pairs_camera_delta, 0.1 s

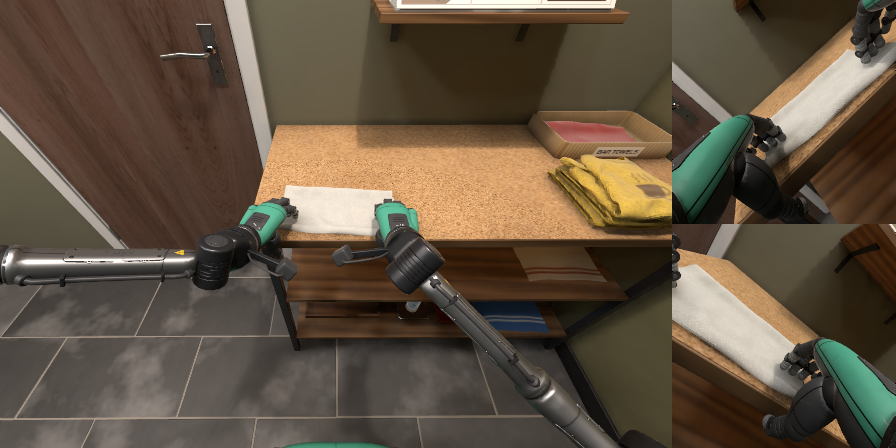R 99 19 603, 2 31 95, 1 -95 31, 62, tips 15 8 124, 21 85 126, 4 86 125, -12 85 121, -27 88 109. L -110 21 606, 12 31 94, -27 92 -27, 78, tips 15 -1 124, 21 -93 125, 3 -94 125, -12 -93 122, -27 -91 109. Base. Head 0 38. Camera 1257, 0 -68 -74

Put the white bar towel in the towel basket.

R: position x=+0 y=+1 z=+1 rotation rx=-0.3 ry=+0.0 rz=+0.0 grip=-7 thumb thumb_x=+0 thumb_y=+5 thumb_z=+0 index index_x=+0 index_y=-4 index_z=+0 middle middle_x=+0 middle_y=-4 middle_z=+0 ring ring_x=+0 ring_y=-4 ring_z=+0 little little_x=+0 little_y=-4 little_z=+0 | L: position x=+0 y=+1 z=+0 rotation rx=-0.3 ry=+0.0 rz=+0.0 grip=-9 thumb thumb_x=+0 thumb_y=-6 thumb_z=+0 index index_x=+0 index_y=+5 index_z=+0 middle middle_x=+1 middle_y=+5 middle_z=+0 ring ring_x=+0 ring_y=+4 ring_z=+0 little little_x=-1 little_y=+4 little_z=+1 | base forward=+0 left=+0 turn_left=+0.0
